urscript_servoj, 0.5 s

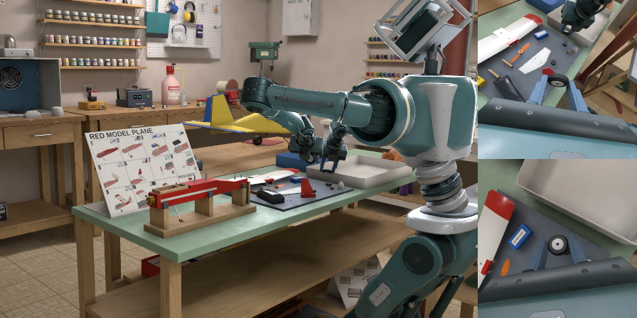R joints 80 40 -98 87 -127 72 103, 586 -258 77, 41 -25 -88, -68 -72 -12, 38. L joints 102 44 -121 124 -140 22 -126, 438 25 179, 41 -68 -61, -86 -50 -1, 38. Torso joints 390. Base. Camera -712 1359 517, 74 -64 -19, -65 -76 2
servoj([1.3949, 0.6951, -1.7114, 1.5243, -2.2121, 1.2632, 1.7892]) # right
rq_move(166) # right
servoj([1.7827, 0.7710, -2.1043, 2.1687, -2.4402, 0.3885, -2.2025]) # left
rq_move(167) # left
set_torso([0.390])
set_base([0.000, 0.000, 0.0000])

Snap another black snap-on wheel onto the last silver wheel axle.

servoj([1.4097, 0.9123, -1.5062, 1.4071, -1.5497, 1.3616, 1.3877]) # right
rq_move(189) # right
servoj([1.7831, 0.7709, -2.1045, 2.1688, -2.4398, 0.3895, -2.2022]) # left
rq_move(255) # left
set_base([0.000, 0.000, 0.0001])
